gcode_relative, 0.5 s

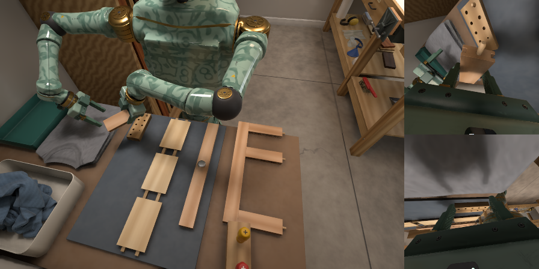R 305 -360 892, -20 52 -83, -94 -34 0, 78. L 326 -193 966, 2 -53 -85, 66 64 -39, 50. Base. Camera 788 249 1569, -57 -17 -80, -24 97 -3

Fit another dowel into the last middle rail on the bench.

T1 G91 G1 X-0.8 Y0.0 Z-0.7 A0.2 B0.0 C0.0 S77.8
T2 G91 G1 X-48.4 Y-10.0 Z21.9 A19.6 B37.0 C39.6 S39.7
